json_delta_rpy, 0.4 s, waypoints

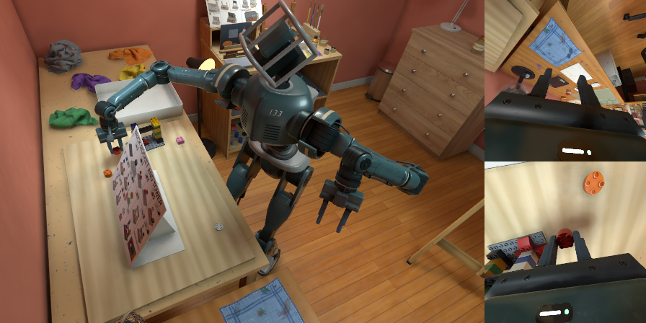R 454 -503 76, 1 -1 -100, 95 -31 1, 30. L 305 413 283, 46 11 -88, -25 97 0, 50. Base. Camera 899 509 1037, -57 -42 -71, -65 76 7

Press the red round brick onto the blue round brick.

{"right": {"position": {"x": -77.9, "y": -7.3, "z": 117.6}, "rotation": {"roll": 0.4, "pitch": 0.2, "yaw": 1.2}, "grip": 0.01}, "left": {"position": {"x": -0.1, "y": -0.1, "z": 0.1}}, "base": {"forward": 0.0, "left": 0.3, "turn_left": 0.0}}
